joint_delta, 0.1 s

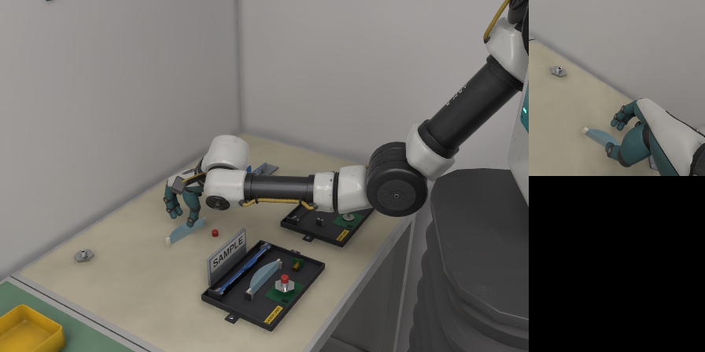R joints 27 6 60 -23 -48 42, 602 -349 845, 12 -8 -99, 83 -54 15, 29, tips 15 25 124, 23 68 126, 7 69 125, -10 41 66, -21 39 60. Torso joints 433. Base. Camera 266 579 1477, 15 -86 -48, -99 -16 -1

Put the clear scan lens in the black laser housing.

R521478470485513493499t500500500i500500499m500500500r500500500l500500500 B498498483
